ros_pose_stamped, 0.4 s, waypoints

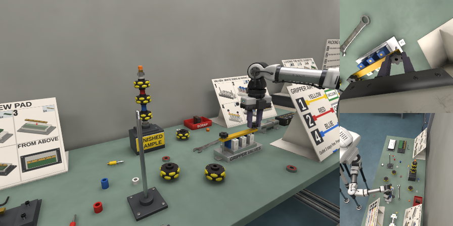R 715 -163 957, 1 0 -100, -7 -100 0, 30. Base. Camera 82 354 1238, 93 -22 -28, -25 -97 -5
pose: {position: {x: 0.7151, y: -0.1629, z: 0.9574}, orientation: {x: 0.999, y: -0.037, z: 0.003, w: 0.001}}
gripper: {position: 0.0296}
base: {forward: 0.0000, left: 0.0000, turn_left: 0.000}

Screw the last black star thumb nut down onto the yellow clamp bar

pose: {position: {x: 0.7134, y: -0.1630, z: 0.9561}, orientation: {x: 0.952, y: -0.305, z: 0.003, w: 0.002}}
gripper: {position: 0.0406}
base: {forward: -0.0002, left: -0.0005, turn_left: 0.000}
